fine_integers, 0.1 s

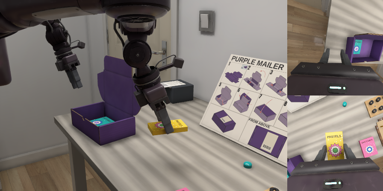R 431 -318 963, 30 -16 -94, -48 -88 0, 55. L 470 217 960, 18 -27 -95, -9 -96 26, 36. Base. Camera -92 -834 1269, 63 72 -30, 75 -66 -2
43070,-31838,96314,29171,-7513,5162,5460,47041,21722,96036,28582,-975,2821,3588,0,0,0

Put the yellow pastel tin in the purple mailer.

41734,-27175,96146,29440,-6765,5193,5232,47052,21710,96049,28574,-974,2823,3588,-4,10,3
